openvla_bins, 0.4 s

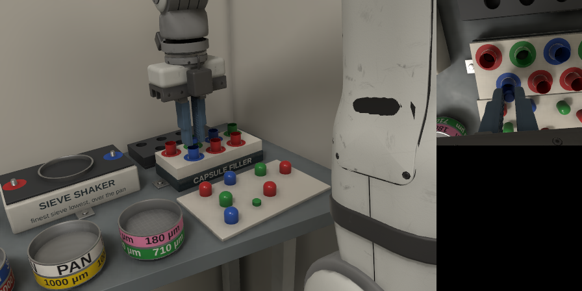R -41 -16 590, 5 91 40, 82 -27 50, 13. Camera 305, -5 -91 -41

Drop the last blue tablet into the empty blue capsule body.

127 129 129 128 128 128 26
